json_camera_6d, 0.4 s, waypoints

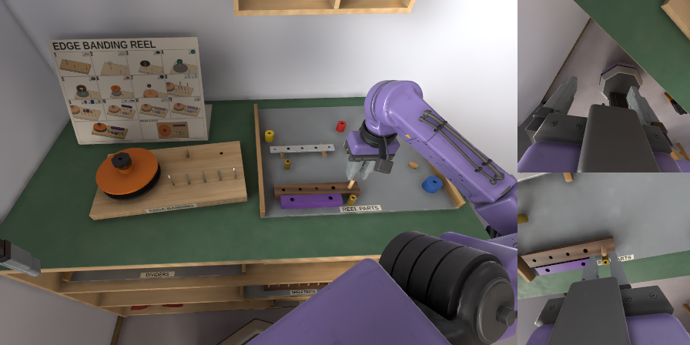R 246 1 615, 1 61 79, 100 -3 2, 25. L -433 183 406, 0 61 79, 85 -41 32, 94. Base. Head -31 52. Camera 1383, 0 -61 -79
{"right": {"position": [0.246, 0.001, 0.615], "rotation": [-0.039, -0.790, 0.612, 0.999, -0.034, 0.020], "gripper": 0.025}, "left": {"position": [-0.433, 0.183, 0.406], "rotation": [-0.520, -0.675, 0.523, 0.854, -0.410, 0.319], "gripper": 0.094}, "base": [0.000, 0.000, 0.000], "head": [-0.547, 0.911]}

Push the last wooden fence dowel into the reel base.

{"right": {"position": [0.247, 0.021, 0.644], "rotation": [-0.039, -0.790, 0.612, 0.999, -0.033, 0.020], "gripper": 0.025}, "left": {"position": [-0.433, 0.183, 0.406], "rotation": [-0.519, -0.676, 0.523, 0.855, -0.410, 0.319], "gripper": 0.094}, "base": [0.000, 0.000, 0.000], "head": [-0.549, 0.910]}
